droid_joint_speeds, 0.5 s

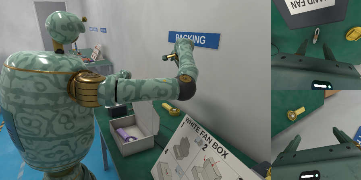R joints 95 46 -63 85 109 -76 84, 671 -217 360, 57 48 -67, 22 70 68, 110. L joints 62 15 -51 78 84 -112 35, 585 87 68, 14 -14 -98, 72 69 0, 51. Torso joints 270. Base. Camera -185 -717 605, 66 65 -37, 70 -72 -2

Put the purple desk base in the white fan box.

[0.00, 0.00, 0.00, 0.00, 0.00, 0.00, 0.00, 0.00, -0.10, -0.08, -0.05, -0.13, -0.30, 0.21, 0.36, 0.54, 0.000, 0.000, 0.000, 0.000]
